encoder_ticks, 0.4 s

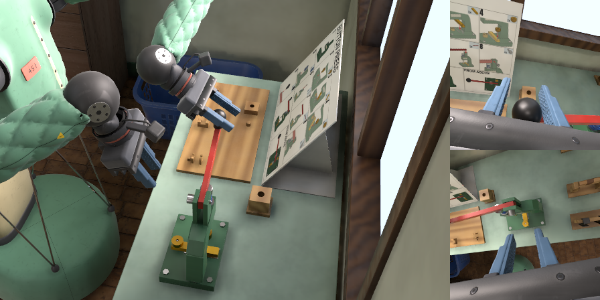R joints -23 103 51 117 107 -86 36, 625 -478 336, 37 14 -92, 5 -99 -13, 31. L joints 110 12 -95 112 -130 88 99, 728 -197 242, 84 -8 -53, -9 -100 0, 46. Torso joints 508. Base. Camera 871 -1139 1122, -11 69 -72, 98 19 3
1791,3215,2625,3375,3260,1067,2458,31,3300,2187,964,3326,563,3049,3170,46,508,0,0,2048

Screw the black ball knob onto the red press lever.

1790,3216,2625,3375,3260,1068,2459,31,3309,2171,974,3373,579,3094,3211,44,508,0,0,2049
